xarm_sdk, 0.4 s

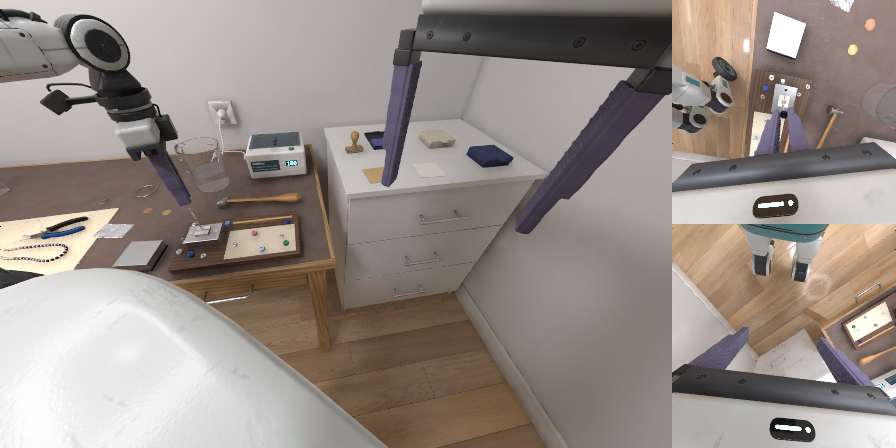R 369 51 309, 0 0 -100, 0 100 0, 128. L 281 541 156, 0 0 -100, 46 89 0, 14. Camera 138 46 450, 60 40 -69, 55 -83 0
right.set_servo_cartesian([368.7, 51.0, 308.8, 179.9, 0.0, 179.9])
right.set_gripper_position(850)
left.set_servo_cartesian([281.3, 541.2, 155.7, -179.9, 0.0, 152.8])
left.set_gripper_position(93)

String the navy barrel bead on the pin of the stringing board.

right.set_servo_cartesian([368.7, 51.2, 308.8, 179.9, 0.0, 180.0])
left.set_servo_cartesian([281.3, 541.2, 143.7, -179.9, 0.0, 152.8])
left.set_gripper_position(64)
